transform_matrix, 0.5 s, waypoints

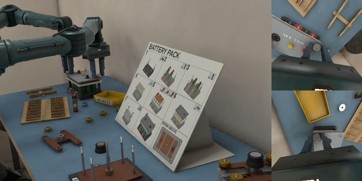R 534 45 98, 0 -1 -100, -98 -21 1, 31. L 453 193 97, 0 0 -100, -30 96 0, 31. Base. Camera -33 -1374 485, 44 85 -29, 88 -48 -5
right matrix: 0.208 -0.978 -0.005 0.534 -0.978 -0.208 -0.009 0.045 0.007 0.006 -1.000 0.098; gripper: 0.031
left matrix: -0.955 -0.296 0.000 0.453 -0.296 0.955 -0.002 0.193 0.000 -0.002 -1.000 0.097; gripper: 0.031
base: 0.000 0.000 0.000

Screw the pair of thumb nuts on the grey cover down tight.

right matrix: 0.987 -0.158 -0.003 0.534 -0.158 -0.987 -0.010 0.045 -0.002 0.011 -1.000 0.098
left matrix: -0.064 -0.998 0.004 0.453 -0.998 0.064 -0.002 0.193 0.002 -0.004 -1.000 0.097
